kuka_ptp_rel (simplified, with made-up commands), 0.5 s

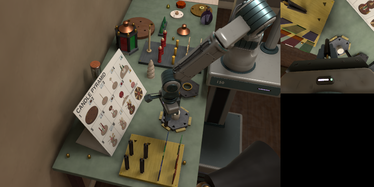R joints 5 42 -41 115 42 40 -15, 424 -278 152, 0 0 -100, -85 -52 0, 16. Torso joints 611. Base. Camera 1154 -212 1145, -63 -16 -76, -24 97 0

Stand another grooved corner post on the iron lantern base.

PTP_REL {A1 -5.25, A2 -5.36, A3 -1.86, A4 13.05, A5 4.74, A6 -6.67, A7 8.09}
GRIP(0.0)
